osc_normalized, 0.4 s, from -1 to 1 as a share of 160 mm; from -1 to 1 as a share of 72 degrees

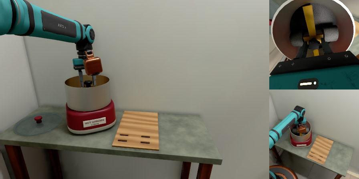R 580 23 207, -8 -7 -99, 68 -73 -1, 46. Camera -68 -393 460, 90 26 -35, 28 -96 1

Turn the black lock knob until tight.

[0.005, -0.006, -0.002, -0.004, -0.007, 0.658, 0.17]
